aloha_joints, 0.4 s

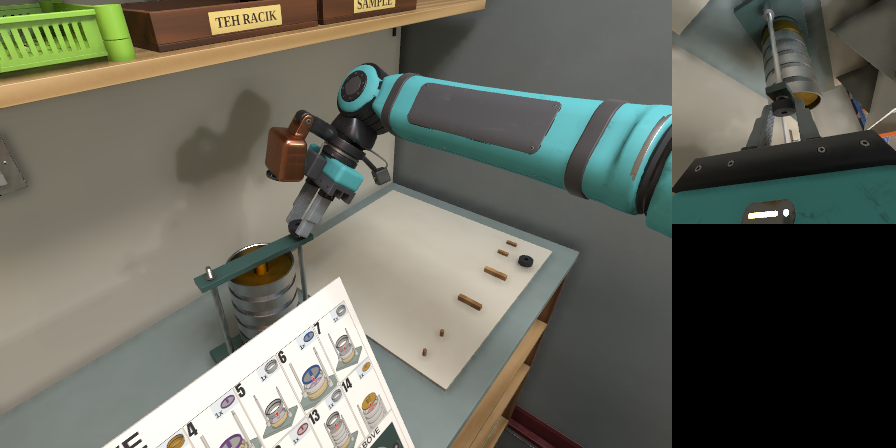R joints -5 7 87 38 82 -85, 733 192 1058, 4 61 -79, -100 7 0, 30. Base. Camera 252 413 1407, 71 -43 -56, -54 -84 -3
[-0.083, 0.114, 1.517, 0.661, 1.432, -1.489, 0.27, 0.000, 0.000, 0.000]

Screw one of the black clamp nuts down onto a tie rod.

[-0.106, 0.043, 1.601, 0.618, 1.217, -1.228, 0.00, 0.000, 0.000, 0.000]
